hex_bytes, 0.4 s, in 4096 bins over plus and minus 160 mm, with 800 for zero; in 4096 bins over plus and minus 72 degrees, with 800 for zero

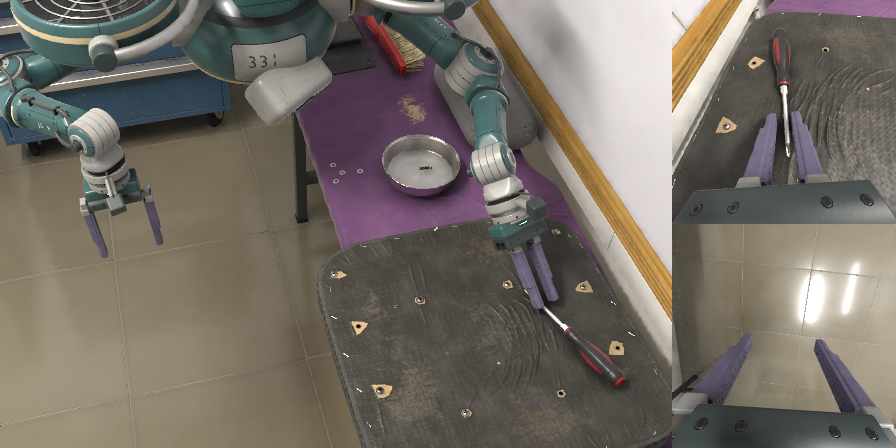R -331 1064 898, 8 99 -9, -96 5 -27, 80. L 340 1076 801, 38 69 -61, -85 0 -53, 18. Camera 1170, 1 75 66, 100 -1 0

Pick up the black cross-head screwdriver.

8008008008008008000008308138A97F47F1804C56
